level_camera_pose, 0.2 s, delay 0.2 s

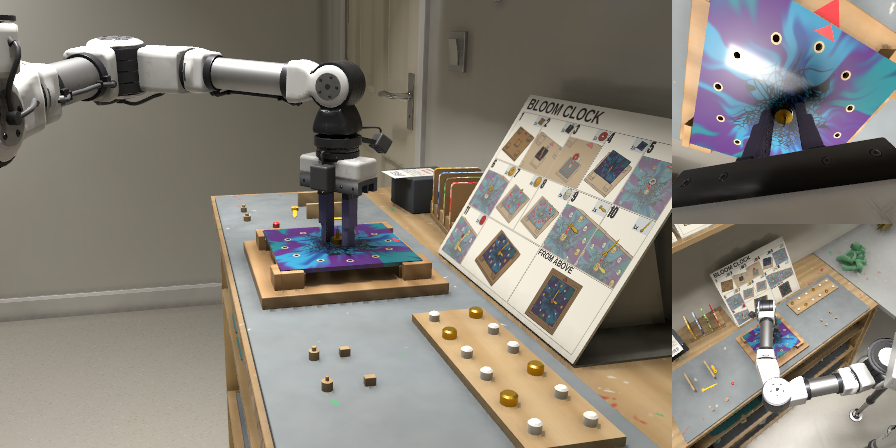R 3 294 987, 0 100 0, 78 0 -63, 29. Base. Camera 1182, 0 27 96, 100 0 0
R501573497500600500578500437029 B500500500

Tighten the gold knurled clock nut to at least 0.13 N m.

R501573497500600500595500531029
